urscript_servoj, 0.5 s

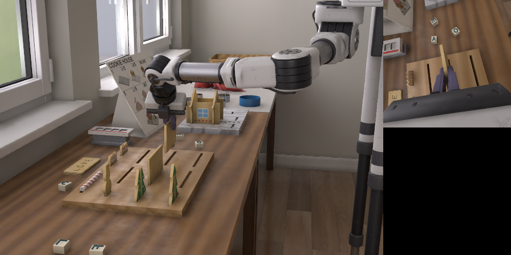R joints -76 84 94 97 65 74 73, 712 116 118, 3 -56 -83, -100 -3 -1, 7. Torso joints 651. Base. Camera 327 1552 511, 21 -94 -26, -98 -22 0
servoj([-1.3313, 1.4581, 1.6433, 1.6950, 1.1267, 1.2923, 1.2710])
rq_move(239)
set_torso([0.651])
set_base([0.000, 0.000, 0.0000])

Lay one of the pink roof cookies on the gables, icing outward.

servoj([-1.3130, 1.6263, 1.6821, 2.0082, 1.3954, 1.0284, 0.7143])
rq_move(237)
